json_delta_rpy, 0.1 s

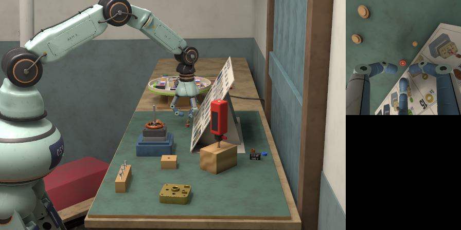R 528 320 58, 0 0 -100, 100 1 0, 28, tips 0 -22 132, 19 11 132, -19 11 132. Base. Camera 614 -1718 693, -7 95 -29, 100 6 -2

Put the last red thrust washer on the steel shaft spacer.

{"arm": {"position": {"x": 0.1, "y": 0.2, "z": -4.9}}}
